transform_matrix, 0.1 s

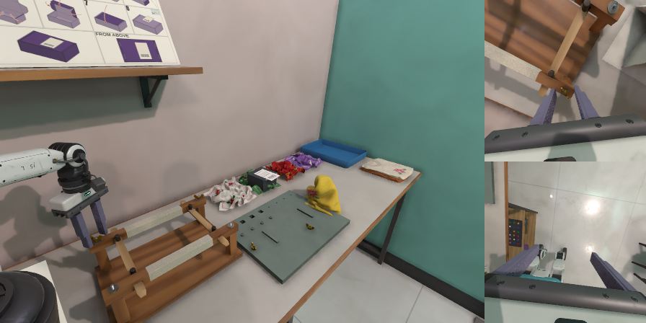R 416 -145 416, 0 0 -100, 0 -100 0, 128. L 145 735 149, 0 0 -100, -81 -58 0, 44. Base. Head 49 24. Camera 131 69 618, 60 69 -41, 75 -66 0
right matrix: 1.000 0.000 0.000 0.416 0.000 -1.000 -0.001 -0.145 0.000 0.001 -1.000 0.416; gripper: 0.128
left matrix: 0.580 -0.815 0.001 0.145 -0.815 -0.580 0.000 0.735 0.001 -0.001 -1.000 0.149; gripper: 0.044
base: 0.000 0.000 0.000
head: 0.849 0.421

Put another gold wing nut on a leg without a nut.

left matrix: 0.580 -0.815 0.001 0.145 -0.815 -0.580 0.000 0.735 0.001 -0.001 -1.000 0.164; gripper: 0.030
